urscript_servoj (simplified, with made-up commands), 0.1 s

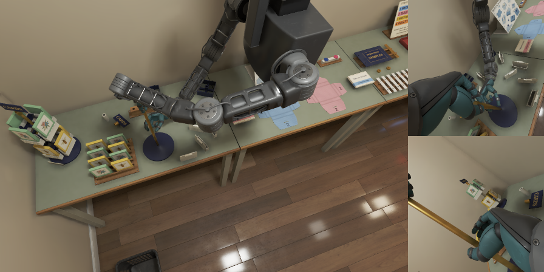R joints 14 13 -45 58 40 31 76, 582 -38 194, 50 87 3, 87 -50 0, 32, tips 15 23 124, 24 71 125, 6 70 125, -10 40 66. L joints 79 4 -81 52 97 -83 -73, 586 -31 393, 14 24 -96, 47 84 27, 4, tips 20 -36 124, 25 -56 126, 6 -55 125, -10 -42 56. Torso joints 630. Base. Camera 511 664 1311, -14 -45 -88, -95 32 -1
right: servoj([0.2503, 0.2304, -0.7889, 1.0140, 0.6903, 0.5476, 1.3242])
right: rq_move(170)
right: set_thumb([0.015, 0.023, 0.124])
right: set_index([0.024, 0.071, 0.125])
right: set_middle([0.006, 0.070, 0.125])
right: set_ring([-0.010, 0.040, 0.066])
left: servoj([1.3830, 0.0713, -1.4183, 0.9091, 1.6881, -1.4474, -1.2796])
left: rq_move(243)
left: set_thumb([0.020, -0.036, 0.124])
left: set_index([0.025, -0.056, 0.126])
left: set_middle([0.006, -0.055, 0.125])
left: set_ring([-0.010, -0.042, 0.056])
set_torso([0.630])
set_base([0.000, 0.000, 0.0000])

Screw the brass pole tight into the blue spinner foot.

right: servoj([0.2466, 0.2330, -0.7853, 1.0251, 0.6921, 0.5406, 1.3192])
left: servoj([1.4217, -0.0480, -1.4671, 0.7232, 1.7373, -1.6284, -1.8234])
left: rq_move(255)
left: set_thumb([0.013, -0.054, 0.117])
left: set_index([0.022, -0.044, 0.121])
left: set_middle([0.006, -0.046, 0.120])
left: set_ring([-0.010, -0.043, 0.055])
set_torso([0.628])
set_base([0.000, 0.000, -0.0001])
